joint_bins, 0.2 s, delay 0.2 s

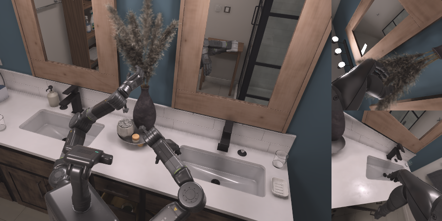R joints 122 12 -85 91 -100 93 -102, 485 36 259, 0 0 -100, 100 0 0, 96, tips 15 -12 123, 21 106 124, 4 106 125, -13 107 122, -28 104 102. L joints 110 49 -56 101 13 -79 -33, 550 386 559, 47 87 14, -83 49 -24, 29, tips 15 -25 124, 21 -68 126, 4 -68 125, -12 -69 122, -27 -71 109. Torso joints 248. Camera -159 -585 1182, 57 57 -58, 73 -68 6

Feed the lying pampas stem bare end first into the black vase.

128 128 128 128 128 128 128 255 128 128 128 128 128 128 128 128 128 128 128 128 128 128 128 127 133 133 138 136 129 128 76 128 128 128 128 128 128 128 128 128 128 128 128 128 128 128 128
